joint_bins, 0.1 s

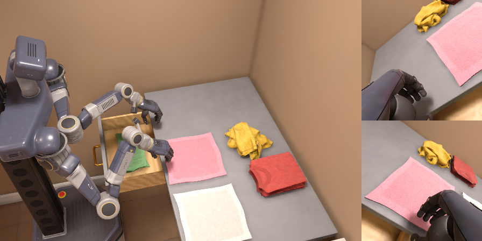R joints 35 45 -52 112 27 -99 36, 498 -147 885, 0 10 -99, 100 0 0, 31, tips 15 23 124, 21 70 125, 4 70 125, -13 71 122, -28 72 109. L joints -74 86 90 107 -63 -62 -37, 499 68 883, 0 -5 -100, -100 0 0, 31, tips 15 -24 124, 21 -70 125, 4 -70 125, -13 -71 122, -27 -73 109. Torso joints 481. Base. Camera 344 -1142 2180, 17 66 -73, 97 -24 0

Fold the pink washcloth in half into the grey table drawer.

130 131 131 119 132 133 122 82 128 128 128 128 128 128 128 128 128 128 128 128 128 128 128 132 130 129 115 122 133 137 83 128 128 128 128 128 128 128 128 128 128 128 128 128 128 128 128 128 128 128
